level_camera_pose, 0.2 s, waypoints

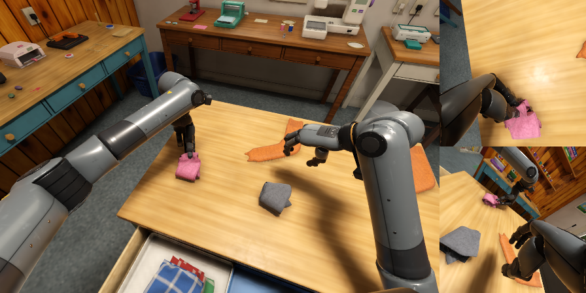R 222 445 354, -3 98 19, -80 -14 58, 45, tips 17 16 123, 26 78 124, 6 77 125, -13 40 66. L -97 525 431, 11 70 -70, 11 -71 -69, 0, tips 15 -36 125, 24 -51 125, 6 -51 124, -14 -43 56. Base. Head -7 49. Camera 679, 0 75 66, 100 0 0
R556611339497598519420486558045t500500500i500500500m500500500r500500500 L476631358511570430511429431000t500500500i500500500m500500500r500500500 B500500500 E500500

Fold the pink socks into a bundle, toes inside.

R556611339497598520420486558046i500500501 L476632358511570430511429430000t505471489i499515494m500510495r500502501
